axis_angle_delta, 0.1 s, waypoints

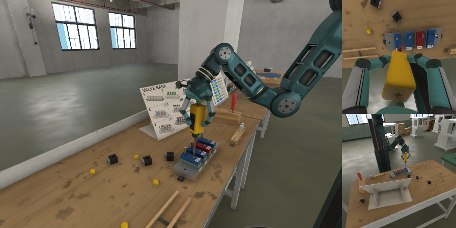R 448 186 228, 2 -1 -100, -63 -78 -1, 42, tips 0 -28 152, 26 15 152, -25 15 152. Base. Camera 224 733 493, 49 -79 -38, -85 -53 1

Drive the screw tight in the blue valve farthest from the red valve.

position: 0.0 0.0 -0.8; gripper: 2.7; thumb: 0.0 2.4 -1.0; index: -3.2 -1.5 -1.8; middle: 3.0 -1.1 -1.5
base: 0.0 0.0 0.0
